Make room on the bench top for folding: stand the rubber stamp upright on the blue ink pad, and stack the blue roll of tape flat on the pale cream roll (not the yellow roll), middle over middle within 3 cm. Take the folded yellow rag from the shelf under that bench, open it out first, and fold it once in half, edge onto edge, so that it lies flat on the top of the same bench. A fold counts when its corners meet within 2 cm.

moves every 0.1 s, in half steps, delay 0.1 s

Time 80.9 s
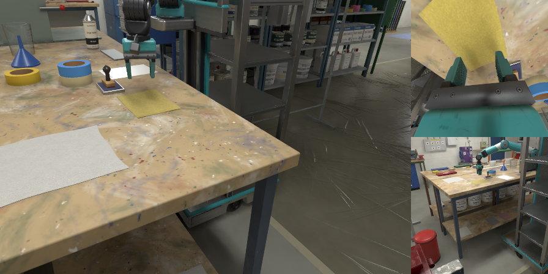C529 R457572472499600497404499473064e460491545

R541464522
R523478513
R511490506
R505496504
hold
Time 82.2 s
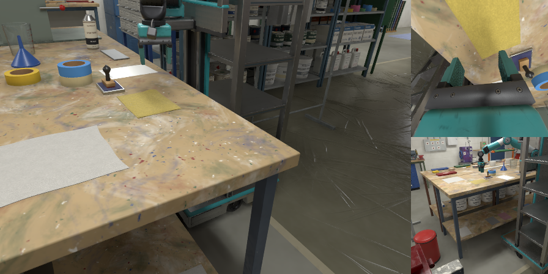C529 R466563477500600500404500473069e465482549

done
